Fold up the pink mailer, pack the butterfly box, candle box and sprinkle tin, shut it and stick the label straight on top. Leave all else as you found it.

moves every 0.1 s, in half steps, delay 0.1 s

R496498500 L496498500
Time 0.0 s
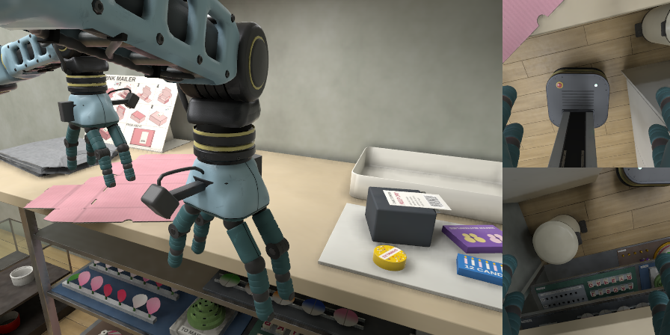C519 R490560327500600500422500562112t519434631i519566631m481566631r481434631e456488260 L429553391500600500578500438112t519566631i519434631m481434631r481566631e361514424

R496494500 L496494500
R496480500e502484502 L496482500e502482498
R498462500e502466502 L498464500e502466498
R498444500e502450502 L498446500e502450498
R496436498e500446500 L496436500e502444498
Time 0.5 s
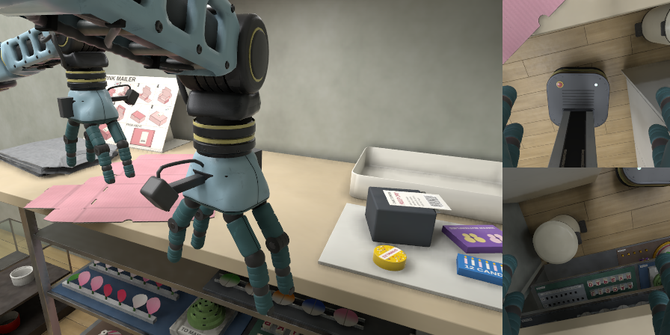C519 R490557327500600500422500562112t519434631i519566631m481566631r481434631e456486260 L429550391500600500578500438112t519566631i519434631m481434631r481566631e361512424

R496438498e500446500 L496438500e502444498
R496444500e502448502 L496442500e502446498
R498448500e504450502 L498448500e502448498
R498450500e504450502 L498450500e502450500
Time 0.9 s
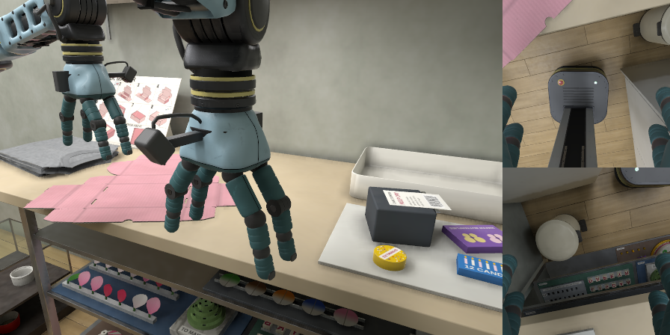C519 R490547327500600500422500562112t519434631i519566631m481566631r481434631e455477260 L429540391500600500578500438112t519566631i519434631m481434631r481566631e361503424

R498458500e506450503 L498458500e500452500
R496474500e506466503
R496488500
L496498500
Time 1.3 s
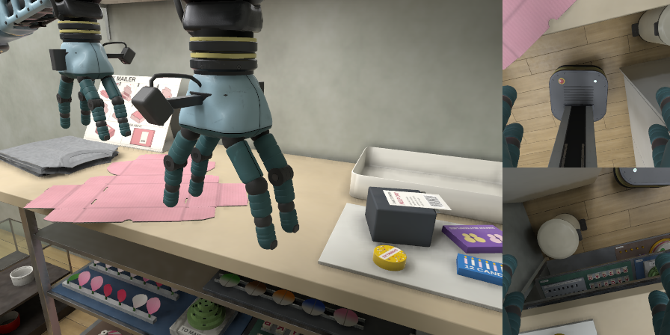C519 R490540327500600500422500562112t519434631i519566631m481566631r481434631e456468260 L429533391500600500578500438112t519566631i519434631m481434631r481566631e361494424

hold
hold
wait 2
B505501503
B514502508
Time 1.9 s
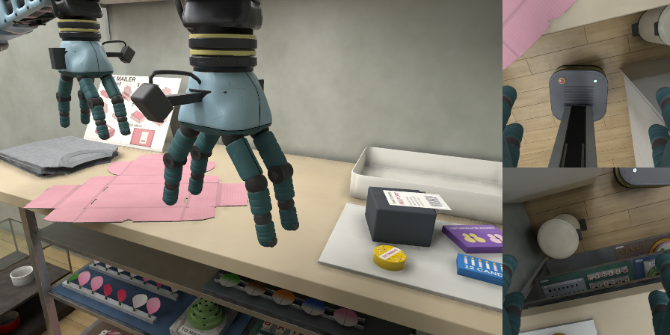C519 R490540327500600500422500562112t519434631i519566631m481566631r481434631e456468260 L429533391500600500578500438112t519566631i519434631m481434631r481566631e361494424

B525503515
B535504522
B544506527
B550507530
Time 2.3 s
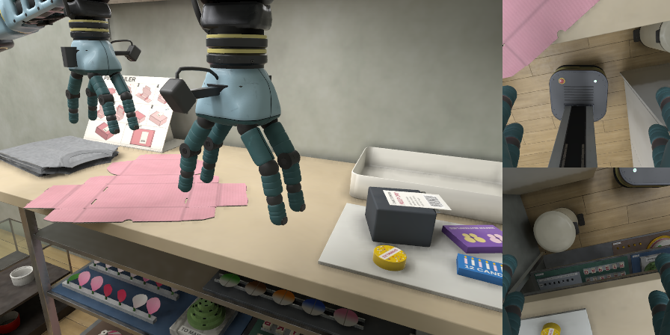C519 R493540336500600500420500560112t519434631i519566631m481566631r481434631e463468272 L430532398500600500580500440112t519566631i519434631m481434631r481566631e362494432

B553507532
B554507533
B553508533
B549507531
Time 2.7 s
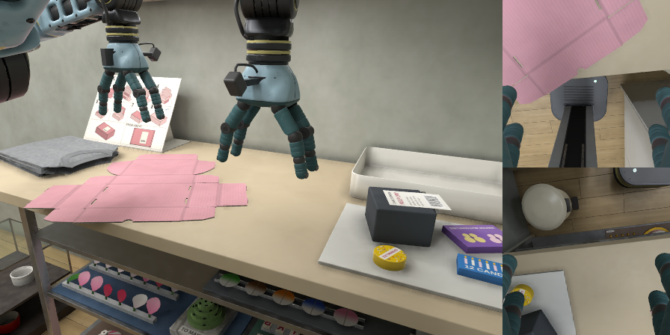C519 R503540372500600500414500552112t519434631i519566631m481566631r481434631e478468301 L434533428500600500586500448112t519566631i519434631m481434631r481566631e362494451

B544506527
B536505522
B526504516
B515502510
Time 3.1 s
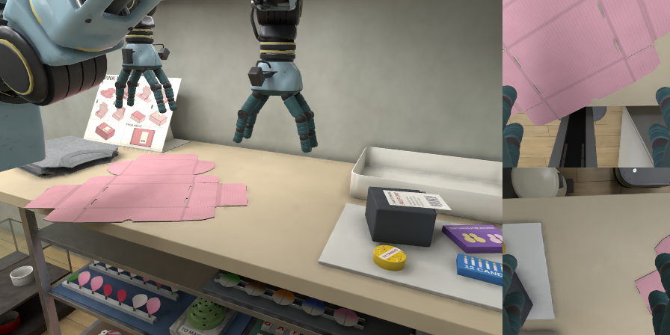C519 R507540400500600500411500545112t519434631i519566631m481566631r481434631e488468327 L434533450500600500589500455112t519566631i519434631m481434631r481566631e361494468

hold
hold
hold
hold
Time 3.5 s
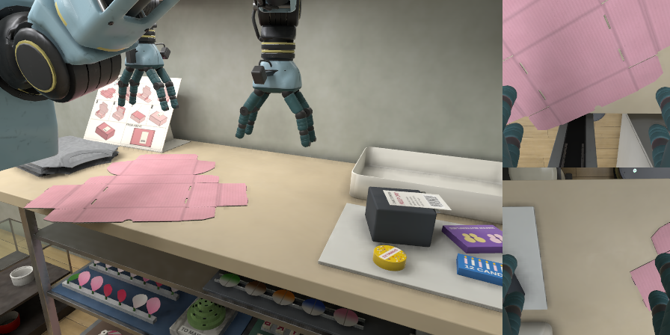C519 R508540405500600500410500543112t519434631i519566631m481566631r481434631e490468332 L434533454500600500590500457112t519566631i519434631m481434631r481566631e361494471

hold
hold
hold
hold
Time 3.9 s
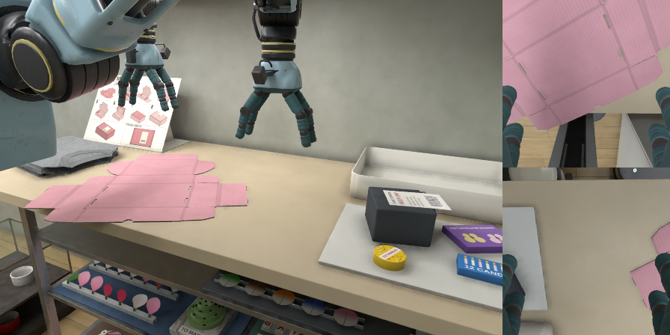C519 R508540405500600500410500543112t519434631i519566631m481566631r481434631e490468333 L434533454500600500590500457112t519566631i519434631m481434631r481566631e361494471

hold
L492502503500498500500
L476514514500492500500
L451532529502484498500
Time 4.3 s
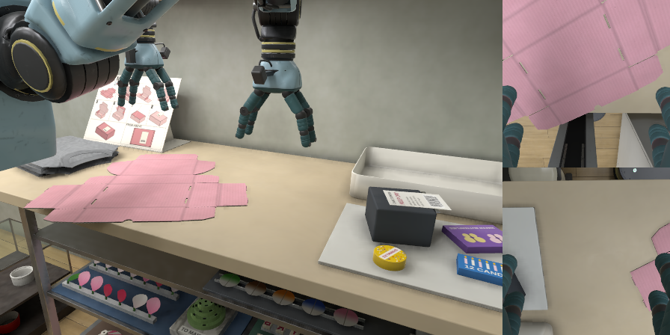C519 R508540405500600500410500543112t519434631i519566631m481566631r481434631e490468332 L434533454500600500590500457112t519566631i519434631m481434631r481566631e361494471

L419552541502474498500
L386570546502466498500
L361584537502460498500
Re502500504 L345590521500456500500e347558520
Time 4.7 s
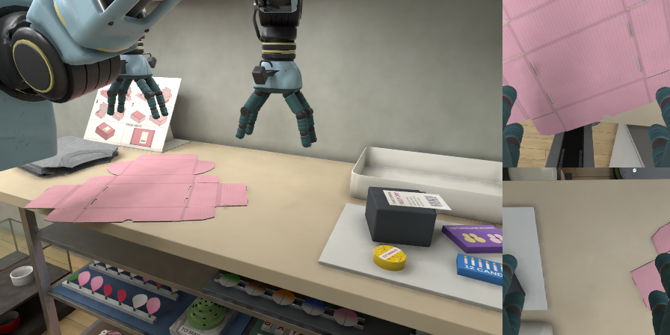C519 R508540405500600500410500543112t519434631i519566631m481566631r481434631e490468332 L423540460501600501595499469112t519566631i519434631m481434631r481566631e348499476

L341588501500456502500
L349578482498460502500
L371564470498466504500
L403546469496476504500
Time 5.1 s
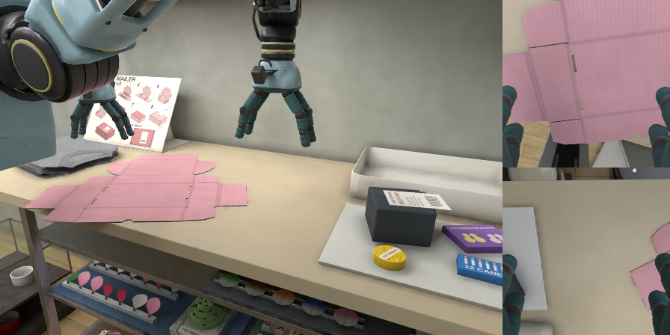C519 R508540405500600500410500543112t519434631i519566631m481566631r481434631e490468332 L397555462502600502600499493112t519566631i519434631m481434631r481566631e322507477

L440526477496486504500
hold
L490504495
hold
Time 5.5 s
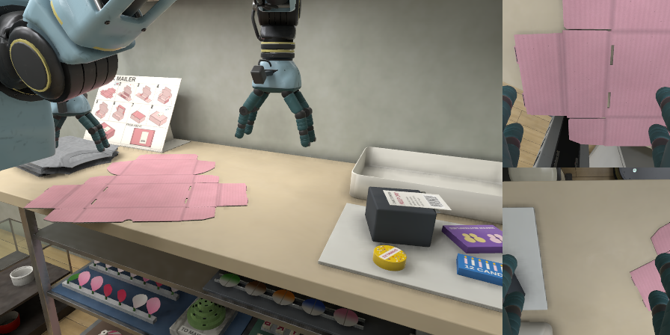C519 R508540405500600500410500543112t519434631i519566631m481566631r481434631e490468333 L385561458501600500600499504112t519566631i519434631m481434631r481566631e310510474

hold
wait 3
L496498498
hold
hold
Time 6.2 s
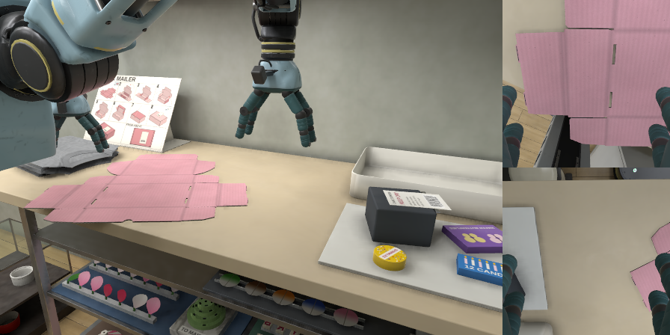C519 R508540405500600500410500543112t519434631i519566631m481566631r481434631e490468333 L384561458500600500600500504112t519566631i519434631m481434631r481566631e310510474

hold
hold
R498500498500498500500
R502504498504492502500
R504510496507482507500e511528487
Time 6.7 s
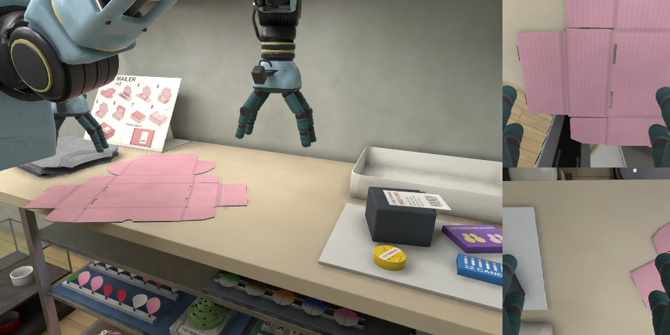C519 R508540405500600500410500543112t519434631i519566631m481566631r481434631e490468333 L384561458500600500600500504112t519566631i519434631m481434631r481566631e310510474

R508518497511470509500e518546480
R508528499515454512500e527566477
R507538507521438514500e531582477
R498550518524422517500e536598486
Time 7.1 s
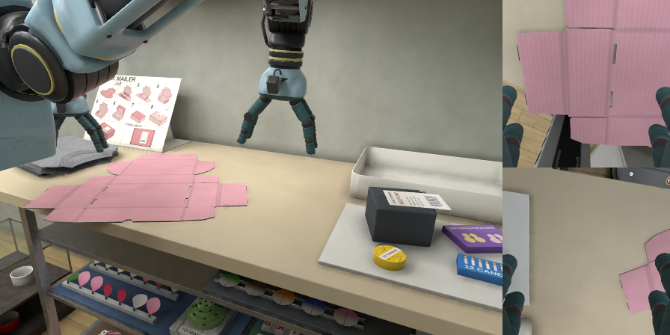C519 R509543405493600506403492524112t519434631i519566631m481566631r481434631e492474330 L384561458500600500600500504112t519566631i519434631m481434631r481566631e310510474

R486560535531408515500e538612500
R470568555535392512500e542620523
R452570575541376509500e543624545
R429568595544360503500e542622573
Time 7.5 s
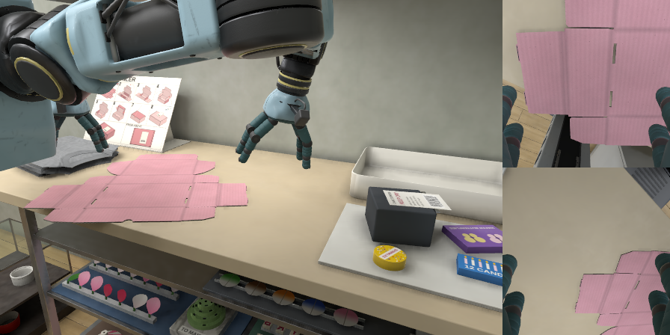C519 R507554412477596516407483468112t519434631i519566631m481566631r481434631e499492329 L384561458500600500600500504112t519566631i519434631m481434631r481566631e310510474

R411560611549348497500e536610596
R396546621549338489500e529586624
R386532626550332481500e519562639
R382516622547330475500e510532652
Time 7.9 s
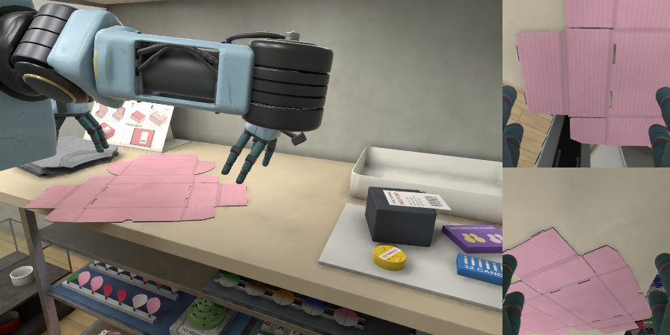C519 R492564430464592514468502405112t519434631i519566631m481566631r481434631e505511343 L384561458500600500600500504112t519566631i519434631m481434631r481566631e310510474

R387506612543332471500e497510657
R399496600538340466500e488484648
R412488585532350463500e479466637
R430484571524362460500e473454620
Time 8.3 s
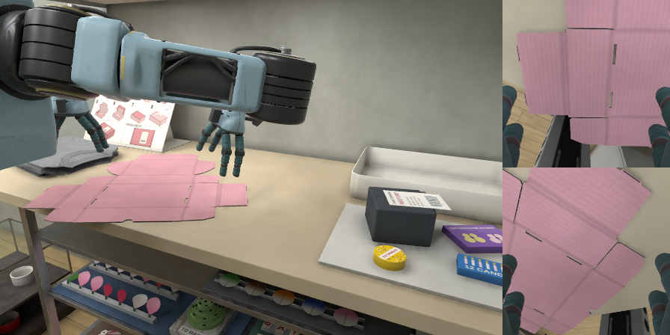C519 R474566449471596503562522424112t519434631i519566631m481566631r481434631e505515369 L384561458500600500600500504112t519566631i519434631m481434631r481566631e310510474

R445482558518378462500e469448603
R463480546512398465500e469450583
R474482535507422471500e471458561
R485486525505444476500e477468544
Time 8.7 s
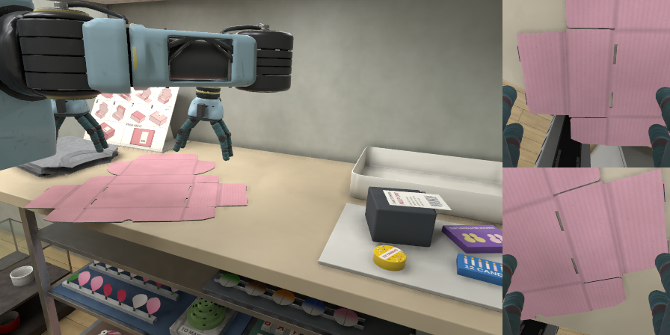C519 R466563459489599499597511479112t519434631i519566631m481566631r481434631e500507388 L384561458500600500600500504112t519566631i519434631m481434631r481566631e310510474

R491490513504466486500
hold
R498498500500496498500
R500498498
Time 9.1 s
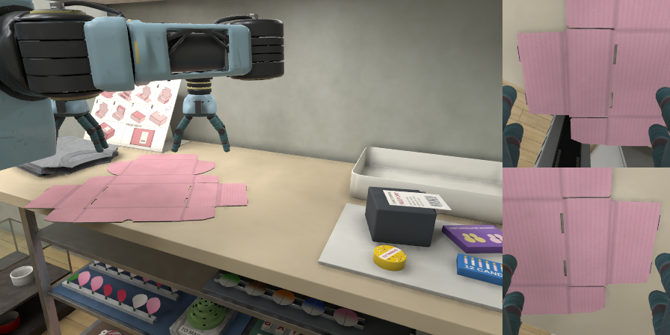C519 R464562462500600500600500505112t519434631i519566631m481566631r481434631e498503393 L384561458500600500600500504112t519566631i519434631m481434631r481566631e310510474

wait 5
R498498496
hold
hold
hold
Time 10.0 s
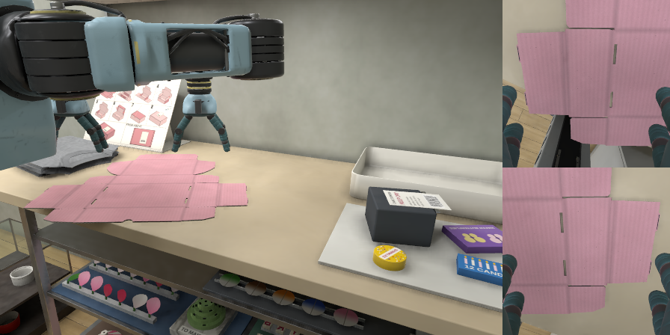C519 R464561462500600500600500505112t519434631i519566631m481566631r481434631e498502393 L384561458500600500600500504112t519566631i519434631m481434631r481566631e310510474

R498516498t500502500i500498500m500498500r500502500 L498516498t500498500i500502500m500502500r500497500
R498538498t500512500i500488500m500488500r500512500 L498538498502498500500t500488500i500512500m500512500r500488500
R498574498 L498574498t500488500i500512500m500512500r500488500
R498598498t500511500i500489500m500489500r500511500 L500596498t500489500i500511500m500511500r500489500
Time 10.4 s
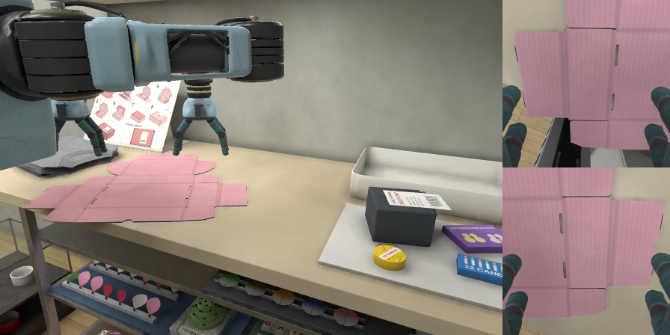C519 R464565462500600500600500505102t519441632i519560632m481560632r481440632e498503393 L384565458500600500600500505103t519559632i519440632m481440632r481560632e310511474

R498596498t500511499i500490499m500490499r500510499 L498594498t500489500i500511500m500511500r500489500
R498574498t500511500i500489500m500489500r500511500 L498574498t500489500i500511500m500511500r500489500
R500542498t500511500i500489500m500489500r500511500 L498544498t500489500i500511500m500511500r500489500
Rt500512500i500488500m500488500r500512500 Lt500489500i500511500m500511500r500489500
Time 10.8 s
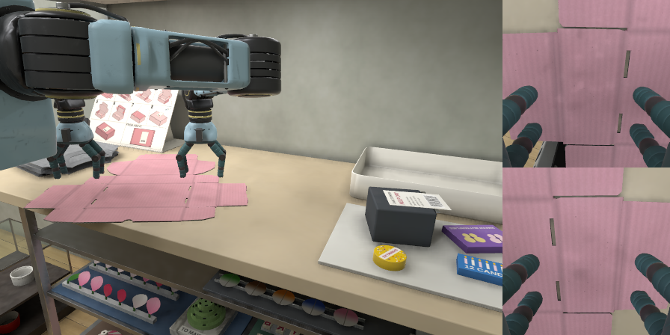C519 R464579462500600499600500505079t519453631i519549631m481549631r481451631e497510394 L384579458499600500600501505079t519547631i519451632m481451632r481548631e310517473

Rt500511500i500489500m500489500r500511500 Lt500489500i500511500m500511500r500489500
Rt500505500i500495500m500495500r500505500 Lt500496500i500509500m500509500r500491500
Rt500503500i500495500m500495500r500505500 Lt500496500i500505500m500505500r500495500
Rt500502500 Li500501500m500501500r500499500
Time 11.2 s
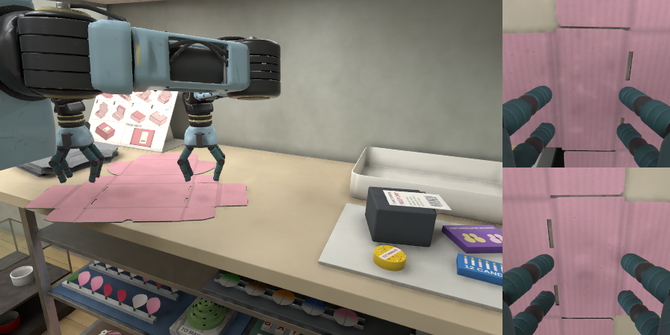C519 R464581462500600500600500505055t519466631i519537631m481537631r481463631e497511394 L384581458500600500600500505055t519535631i519464632m481464632r481535631e310519473

Rt500507499i500489499m500489499r500511499 Lt500494499i500506499m500506499r500494499
Rt500503499i500496499m500496499r500504499 Lt500499500i500501500m500501500r500499500
Rt500499500i500499500m500499500r500501500 L500498498i500501500m500501500r500499500
Ri500503500m500503500r500497500 Lt500502500
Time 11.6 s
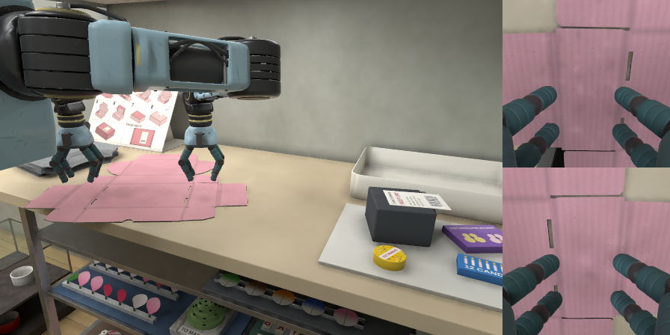C519 R464581462500600500600500505045t519469630i519530631m481531631r481469631e497511394 L384581458500600500600500505049t519532631i519467631m481467631r481533631e310519473

hold
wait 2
R503514494 L503514494
R505528490 L505530492
R505542490 L505544492
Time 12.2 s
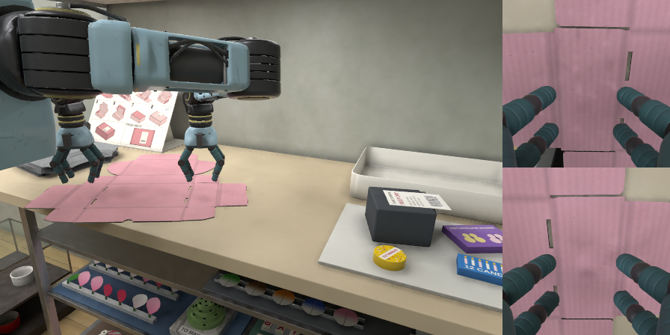C519 R464582462500600500600500505049t519467631i519533631m481533631r481467631e497511394 L384582458500600500600500505050t519533631i519467631m481467631r481533631e310519473

R503546494 L505546494
R500540496 L500540496
R500530496 L500528500500502498500
R505516494502506500500 L505516509500506498500
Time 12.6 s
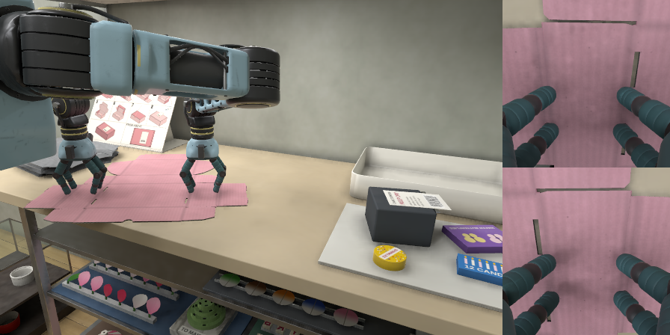C519 R465590461500600500600500505049t519467631i519533631m481533631r481467631e496514394 L385590457499600500600501505050t519533631i519467631m481467631r481533631e312522473

R511506489502512500500 L512506519500512498500
R522502480502520500500 L524502537500520500500
R533500473500528500500 L536500554500528500500
R537500470500534500500 L547500566500534500500
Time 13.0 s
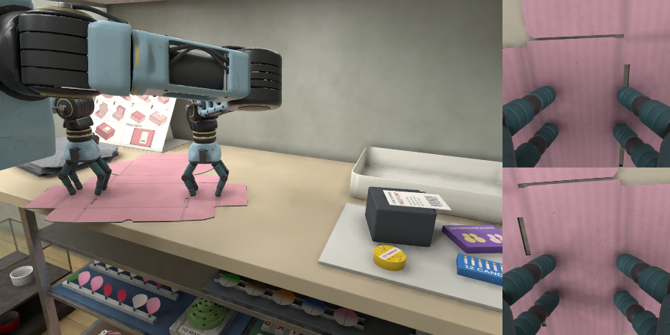C519 R467591459500600500600500499049t519467631i519533631m481533631r481467631e497515392 L387591460500600500600500499050t519533631i519467631m481467631r481533631e313523473

R537500470500536500500 L553500570500536498500
R534500469500538500500 L555500570502536498500r500501500
R532500469500538500500 L555500570502536498500
R530500469500538500500 L557500567502538498500i500501500
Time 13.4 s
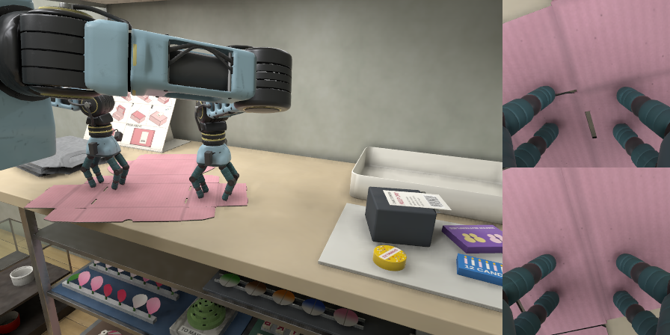C519 R474591454500600501597500476049t519467631i519533631m481532631r481467631e500515386 L396591473500600500597500477051t519533631i519466631m481467631r481533631e320522475

R527500471500536500500e511492475 L559500565502536498500
R521500476498528500500m500501501 L551500552500530498500
R514500483498522500500m500502501 L538500538500522498500i500502500
R505500489 L522500522i500502499
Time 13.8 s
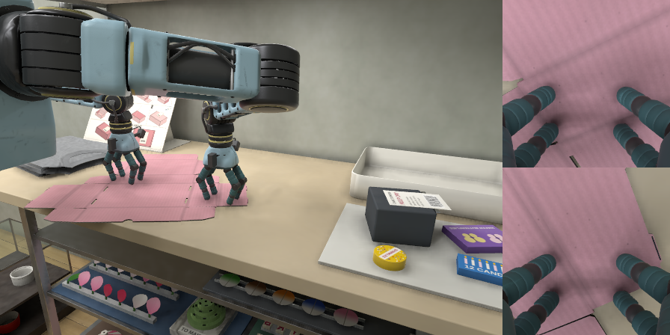C519 R478591450500600500590500457049t519467631i519533631m481532631r481467631e503513381 L406591484500600499591500458050t519533631i519466631m481467631r481533631e330521476

R501498494 L509498511502506498500
R498490496 L502488502
R498478496502500502500 L496476498i500499500
R496462485505500507500 L486460484497500492500
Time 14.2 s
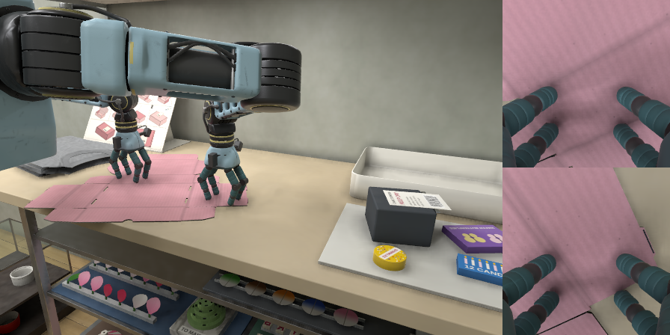C519 R479591449500600500589500454049t519467631i519533631m481533632r481467631e503513380 L408590486500600500589500454049t519533631i519468630m481467631r481533631e333521476

R491454469508498515500m500500499 L471456469492498483500
R487462436515498530500 L448466444483498468500e390494490
R480478407521496545500 L430482424477498455500e352502472
R476492387526496553500 L417494408472498447500e332502452
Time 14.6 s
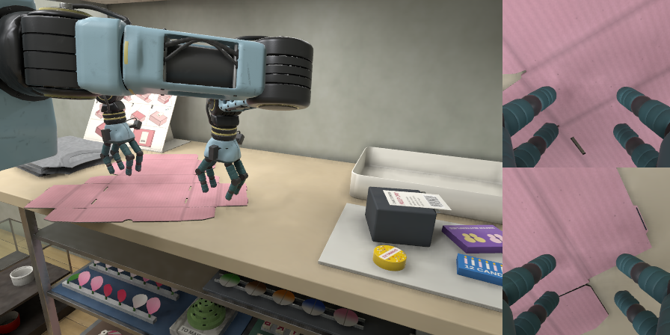C519 R477584443489599506589512455050t519467631i519533631m481534631r481467631e505511371 L403584480512599495588487455050t519533631i519467631m481467631r481533631e324519476

R474498387528496555500 L416498406472496447500e336500434
R480500405523498547500 L430498420475496455500
R485500432516500536500 L448500442481496468500
R494500463510500521500 L469500466488498481500
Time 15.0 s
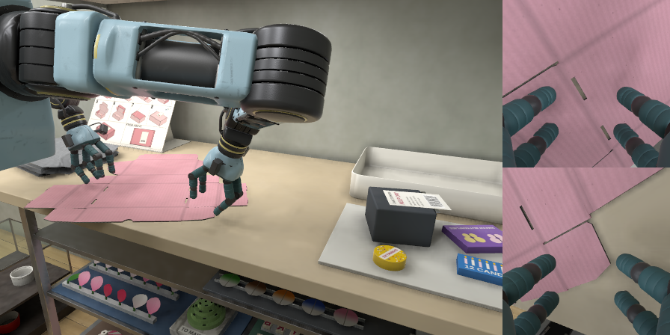C519 R473583425461590520581544461050t519467631i519533631m481534631r481467631e505510345 L391583465540590482581456461050t519533631i519467631m481467631r481533631e297519467

hold
hold
R498500498 L498500498
hold
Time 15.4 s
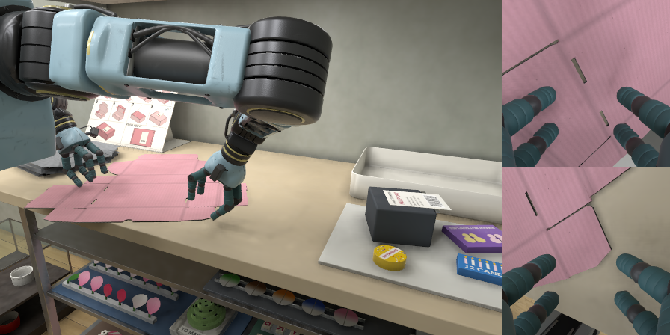C519 R472584422455587522578550463050t519467631i519533631m481534631r481467631e504509339 L389584463545587479578450463050t519533631i519467631m481467631r481533631e290518462

hold
hold
hold
L498502498
hold
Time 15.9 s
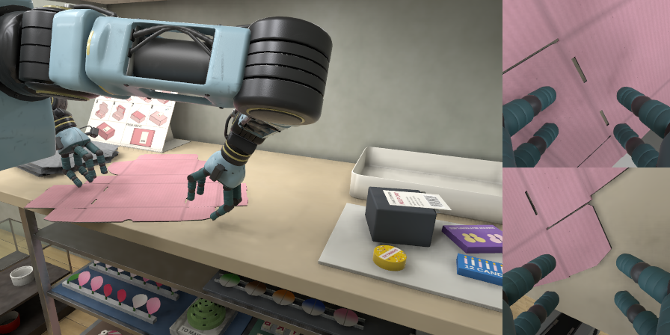C519 R472584422455587522578550462050t519467631i519533631m481534631r481467631e504509339 L388584462545587479578450463050t519533631i519467631m481467631r481533631e290518462

hold
hold
R494500517499492492500 L496500496501494508500
R489500543496484483500 L495500491504484517500
R481502582494470467500 L494502485506472533500
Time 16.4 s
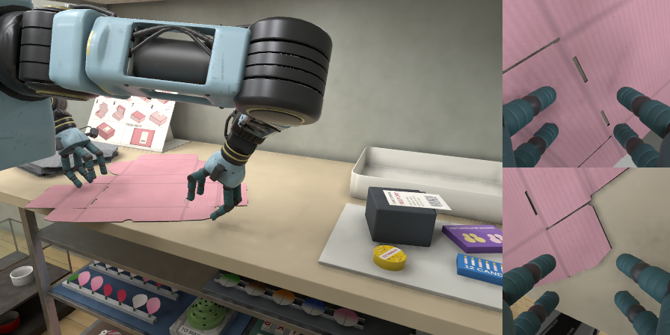C519 R472584422455587522578550463050t519467631i519533631m481534631r481467631e504509339 L388584462545587479578450463050t519533631i519467631m481467631r481533631e290519462

R475502614491460455500 L492502481509460543500
R469502633490452447500e497510697 L490504477510452551500
R467502639490450445500 L490504477512448554500
R468508629490454447500 L490510477512452552500
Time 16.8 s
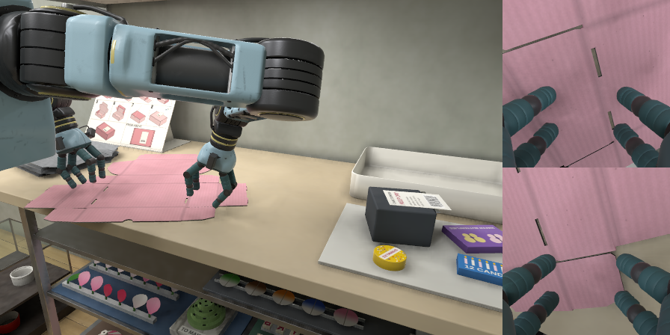C519 R469585439472596509593529479050t519467631i519533631m481534631r481467631e506512363 L387585460527596490594471479050t519533631i519467631m481467631r481533631e296520466

R472516610493460455500 L492518479511460543500
R480530570495474469500 L496530485507474529500
R490538533 L497540490
R497536508 L499534494501496506500
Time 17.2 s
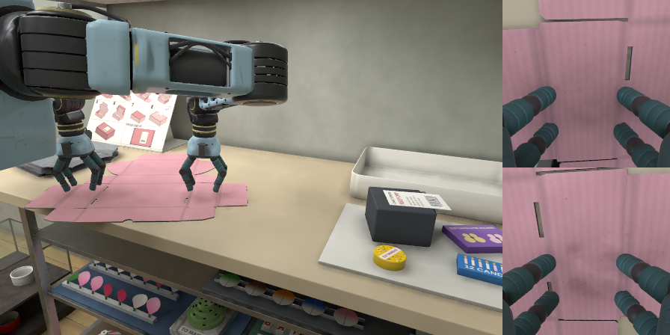C519 R465588458497600500600503502050t519467631i519533631m481534631r481467631e498513391 L385588457503600500600497503050t519533631i519467631m481467631r481533631e309523472

R500524498 L498524496
hold
hold
hold
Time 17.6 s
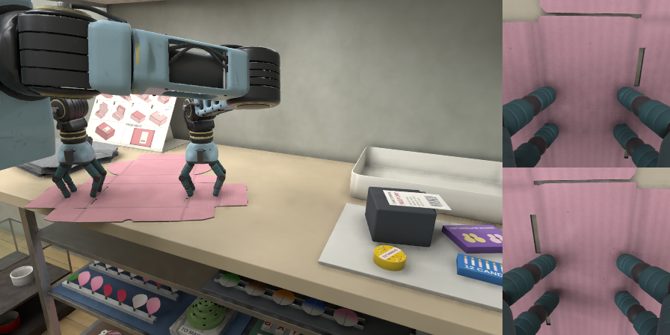C519 R465591460500600500600500504050t519467631i519533631m481534631r481467631e497514394 L385591456501600501600499505050t519533631i519467631m481467631r481533631e311525472

R507508495500504500500m500499500 L505508509500506502500
R513506489500510500500m500499501 L512506521500512502500
R526506483500520500500i500500501 L526506541500520500500
R535506476498530500500r500500501 L538506560500528500500i500501501r500501501
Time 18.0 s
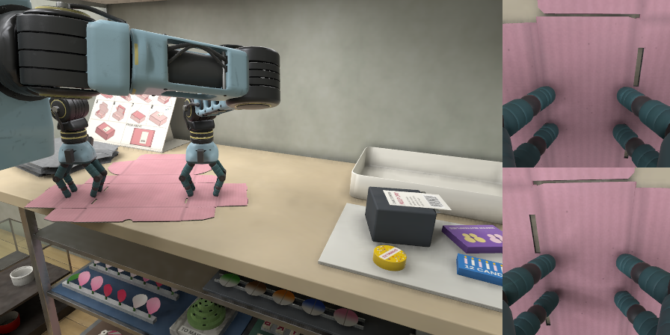C519 R465591459500600501600500503050t519467631i519533631m481533630r481467631e497514393 L385591457501600500600499503051t519533631i519466631m481467631r481532630e311525472

R541506472498534500500 L549506570502534500500m500501500
R539506470500536500500 L554506574502538500500
R537506470500538500500i500501500 L558506575502538500500t500501501
R536506470500538500500r500501500 L560506575500538500500i500503500m500502500r500502501
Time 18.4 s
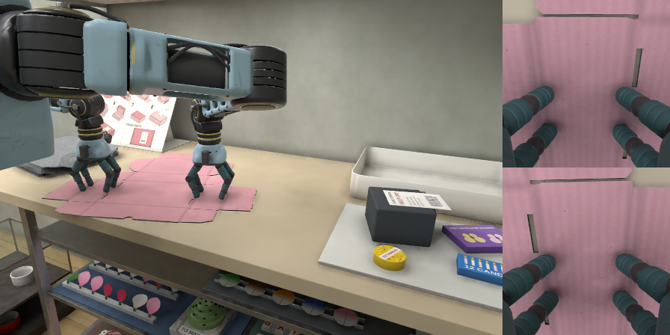C519 R470591456500600500599500487049t519467631i519532631m481532631r481466631e500514388 L391592466500600500599500488051t519532631i519465631m481465631r481532631e317524474

R531506471498538500500 L562506573500538500500t500502501m500503500
R529506473500536500500 L561506571500538498500i500504500
R522506478500530502500m500501500 L552506560502532498500
R516506482500522502500 L540506543502522498500t500502500i500504499m500503499r500502500
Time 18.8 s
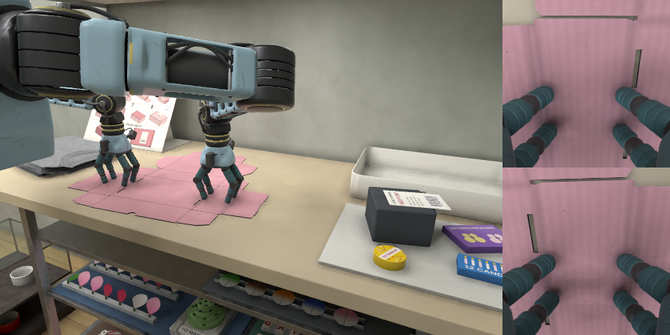C519 R477591451501600500593499463050t519467631i519533631m481533631r481467631e502514383 L402591480500600499593500464051t518532631i519465631m481466631r481532631e327523476

L523506525502514500500t500502500m500503499r500502500
R503504492500506500500 L513504511i500504499
R500496496m500501501 L506494505i500504500
R501484494502502502500i500499500 L500482500500502498500
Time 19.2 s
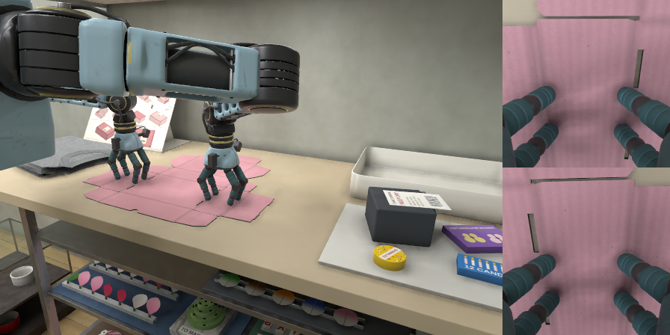C519 R479591449500600500589500455051t519467631i519534631m481533631r481467631e503514380 L407591485500600500589500455051t518533631i519467631m481467631r481534631e333523476

R498466484503500508500r500499500 L489464487497500492500
R492454465508500515500 L473454469492498483500t500499500i500502500m500500501r500499500
R485462434515498530500m500499500 L448464442485498468500i500498500m500499501
R478478405523498545500m500499499 L428482422479498455500e354500472
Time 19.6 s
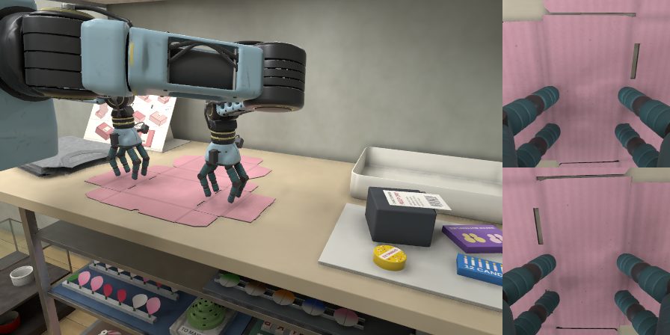C519 R479587447497600502589504454050t519467631i519533631m481534632r481467631e504512376 L407587484504600498589496455048t518534631i519470631m481469631r481535631e328521476

R476492389526496555500 L415494410474498447500m500499500
R476498385526496555500 L416498406472498447500
R482500406523498547500 L430498422475498455500i500499500
R487500432518500534500 L448500442482498466500
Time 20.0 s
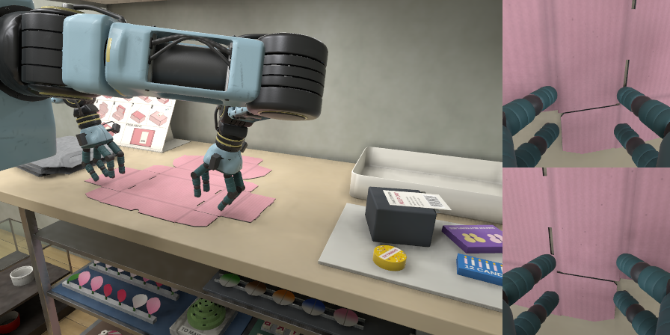C519 R474585431470594515585534459050t519467631i519533631m481533631r481467631e506511351 L395585470531594486584466458049t518533631i519468631m481467631r481534631e302521469

R492500463510500521500 L471500469488498481500
hold
hold
hold
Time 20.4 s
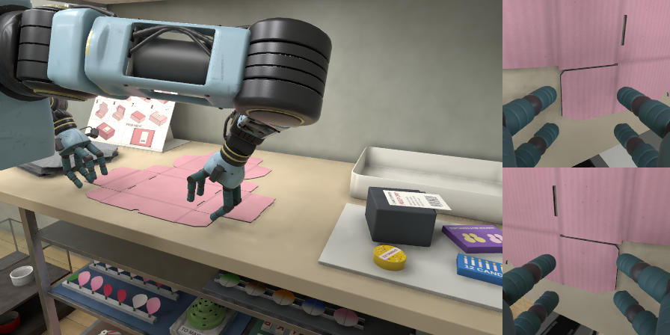C519 R472584422456587522578549462050t519467631i519533631m481533631r481467631e504509339 L389584463545587480578451462050t518533631i519467631m481467631r481534631e290520462

hold
R498500496 L496500498
R496508498 L502508498
R494522499500502500500 L512524499500504500500
